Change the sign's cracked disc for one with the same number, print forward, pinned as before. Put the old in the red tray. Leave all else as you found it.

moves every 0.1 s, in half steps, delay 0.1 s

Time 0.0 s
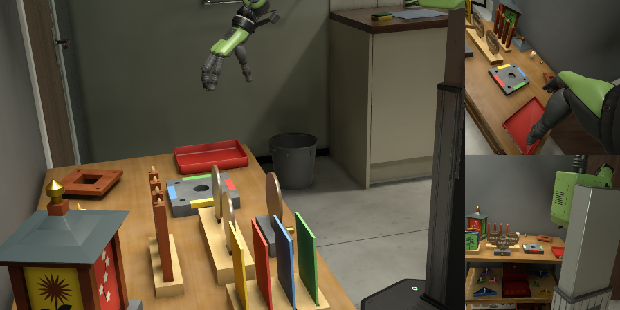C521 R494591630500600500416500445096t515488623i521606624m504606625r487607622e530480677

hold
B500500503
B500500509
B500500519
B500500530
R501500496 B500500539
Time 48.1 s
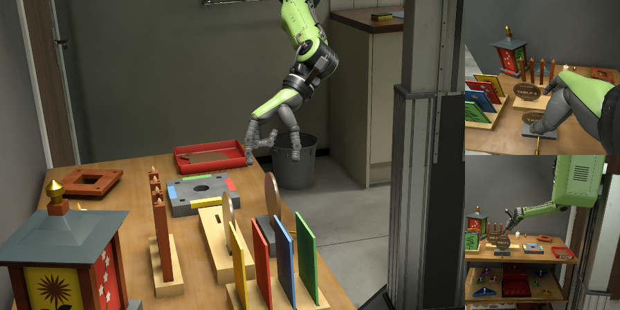C521 R515603521501587451400503503046t515506624i515591625m506543575r490540566e539537614

R522496507506538494500t500513500i500488500
R520496507507538492500t500510500i500488500
R520500507507538492500t500508500i500488500
R518502507507536492500t500501499i500495499m500500499
R518504507507536492500t500500499i500497500m500501500
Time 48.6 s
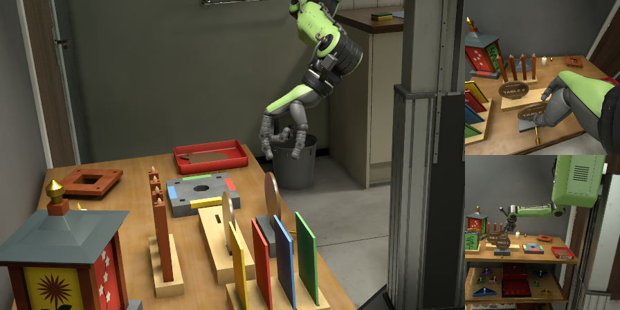C521 R520602523490590457407508537019t515523625i515572626m506543574r490540566e547545607

R518506507507538492500t500502500i500496500m500501500
R518512505509538493500t501509499i501490498m500500498r500500498
R516516503509536493500t500500501i500499500m500499500r500500501
R516518499509536493500t500505499i500494499m500499500r500500499
R518520499511536491500t500498501i499504501m500500501r500500501
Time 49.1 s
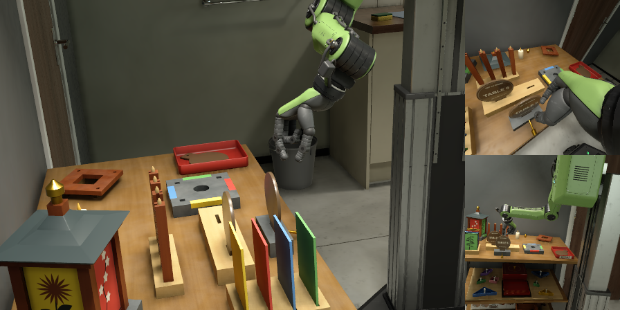C521 R525605525484594469428510568012t515527624i516565625m506543573r490540566e556551594

R518524497511536491500
R518528495511536493500
R518530495511536493500t500499500
R520530495512536493500
R520528493512536495500
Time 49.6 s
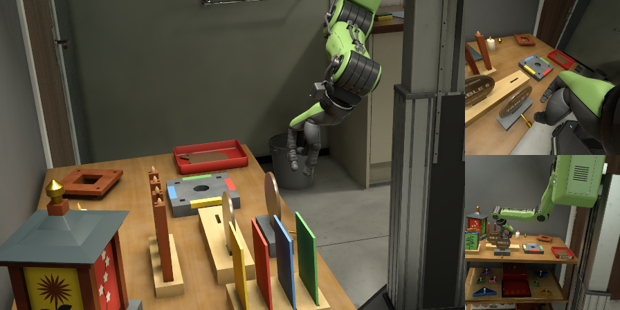C521 R529611525483597482452508587014t515526625i515567625m506543574r490540566e563552582

R520526493510534497500
R516520495508526499500
R510514499506518500500
R506506500
hold
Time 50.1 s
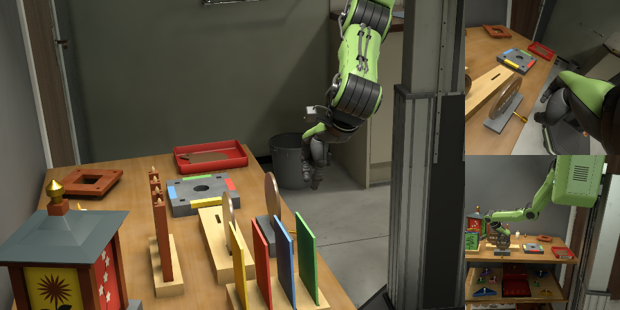C521 R533617524483598495477501597014t515526624i515567625m506543574r490540566e568549568

R500500500500500500500
hold
hold
hold
R500510500e500512500
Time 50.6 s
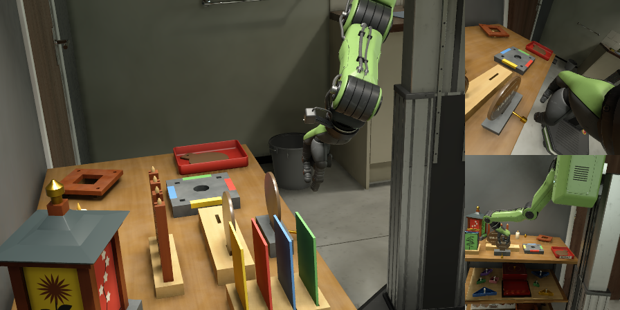C521 R534618524483598495478501598014t515526624i515567625m506543574r490540566e569549567

R500526502e500528500
R502542500e500540500
R500550498e502544498
R500552498e502546496
R500546500e500546500
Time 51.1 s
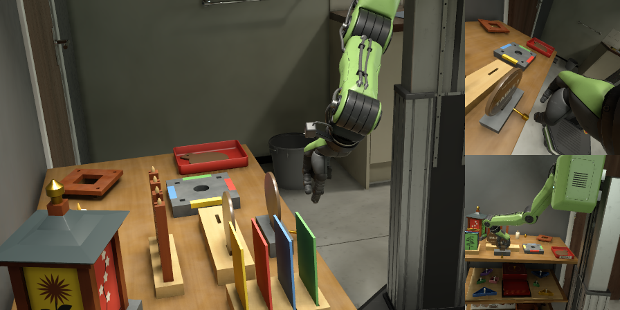C521 R534626524483598495478501598014t515526624i515567625m506543574r490540566e569556567

R502532500e498544502
R500514500
hold
hold
hold
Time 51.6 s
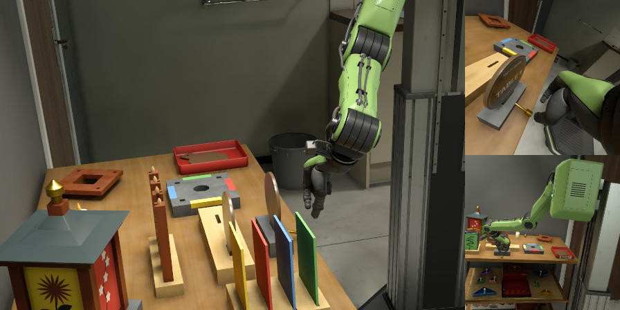C521 R533633524483598495478501598014t515526624i515567625m506543574r490540566e568564567

hold
R494522498498500498500t500501500i500499500
R488542495498502496500
R486550495496502496500
R486544495494502496500
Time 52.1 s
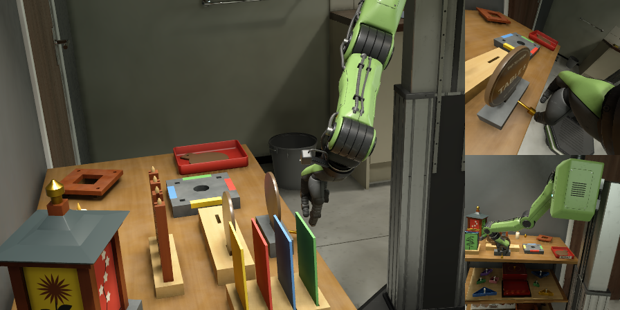C521 R532639523485599494479503598013t515527624i515566625m506543574r490540566e569562562

R490536497494502496500
R494528498
R498516500498500498500
hold
hold
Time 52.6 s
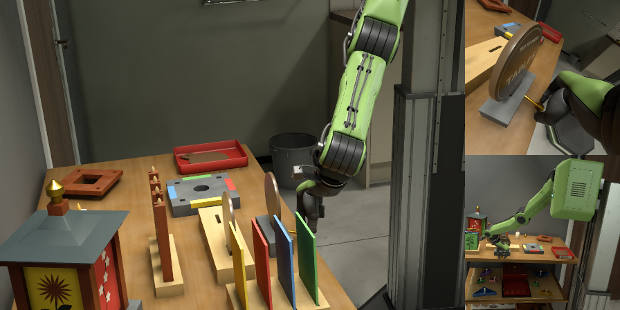C521 R530645523488599492480506598013t515527624i515566625m506543574r490540566e570558556

Rt500504500i500497500
Rt500505500i500496500
Rt500505500i500496500
Rt499505500i500495500
Rt499505500i500495500
Rt500505500i501494500
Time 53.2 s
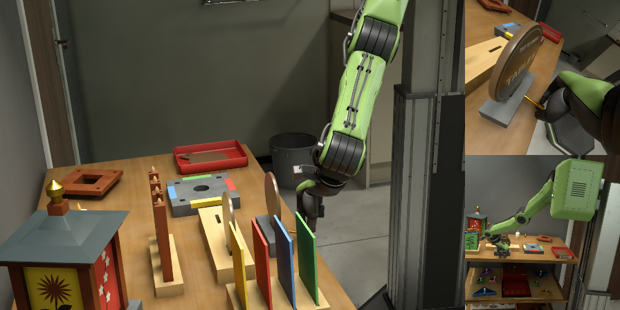C521 R530645523488599492480506598005t515533625i515563626m506543574r490540566e570558557

Rt500501499i500497499
Rt501506497i501492497m500500499r500500499
Rt501512496i502487496m500500497r500500497
Rt502515495i503486495
Rm500500497r500500497
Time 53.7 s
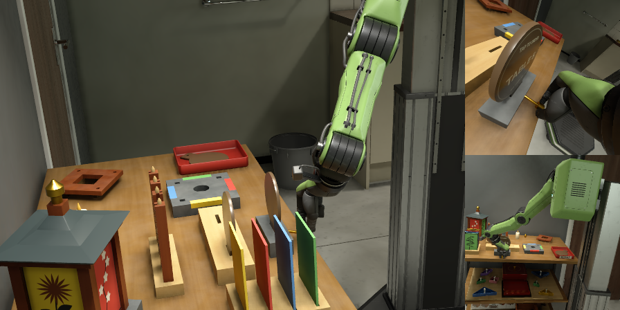C521 R530645523488599492480506598002t515535624i516561625m506544572r490540564e570558557

Ri502486495m500500497r500500497
Rm500500497
R500502498m500500497r500501497
hold
R502500498m500500497r500501497
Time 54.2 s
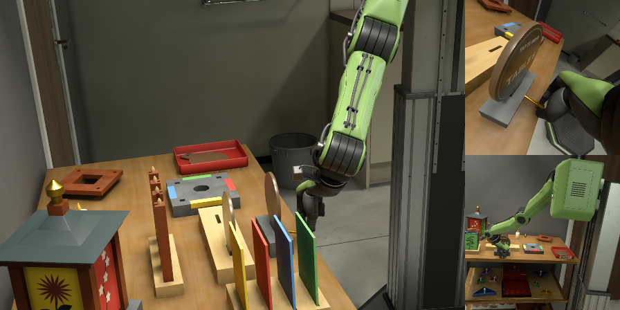C521 R530645523488599492480506598002t515535624i516560625m506544568r490540560e570558557

R502492498502500500500
R502484500504500500500m500500497r500501498
R496482502t501511496i502488496
R490488501t501507498i501493498m500501498r500501499
R484492497t501506499i501494499
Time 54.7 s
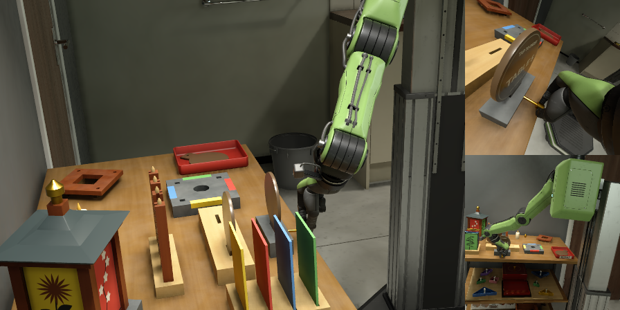C521 R530643523487599494480504598002t515535624i516560625m506544564r490542557e569558558

R480496497498500500500t501508498i501493498m500501500
R478500497496500500500t501509497i501490497
R478502497t501507498i501492498
R486500497t500502499i500498499
Rt500499500i500501500
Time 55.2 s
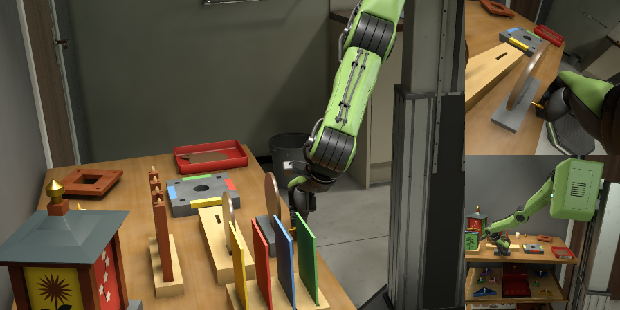C521 R525643522488599491480506598003t515535624i515561626m507545563r490543556e567554554

R498500500t501498500i500502500
Rt501497500i500503500
Rt500496500i500504500
Rt500495500m500498503r500498504
Rm500500504r500499505
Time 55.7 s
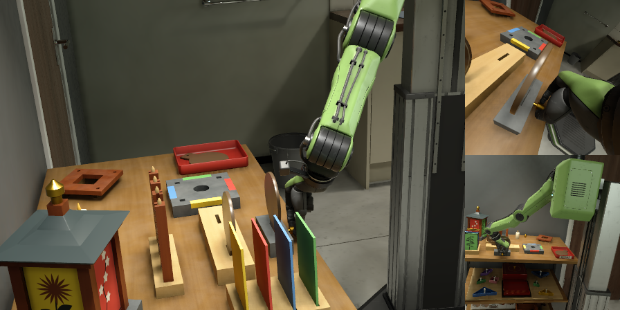C521 R524642522488599491480506598010t515530624i515566626m507545564r490543556e567554554

Rm500499507r500499505
R500500500500500500500m500500504r500499506
R504500500m500501504
R516500501502500500500m500500502
R530500504504500502500m500500502r500500501
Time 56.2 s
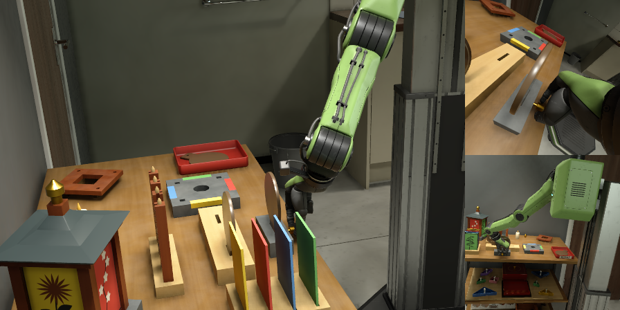C521 R525642522488599491480506598013t515528624i515567626m507544571r490540565e568555555

R534498498m500500502r500500501
R531500490500500500500
R523500481496500498500m500500502
R517500479
R509500487496500500500
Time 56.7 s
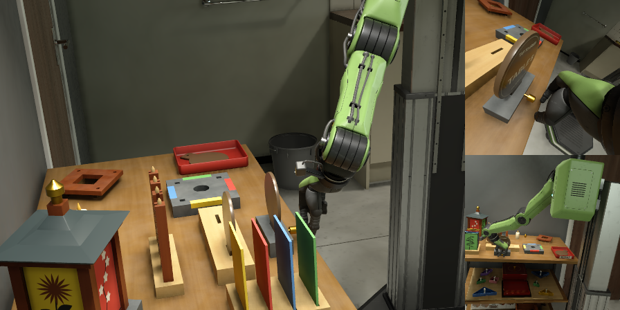C521 R532642520488599491480506598013t515528624i515567626m507544574r490540566e571558556

hold
hold
hold
hold
R488498497
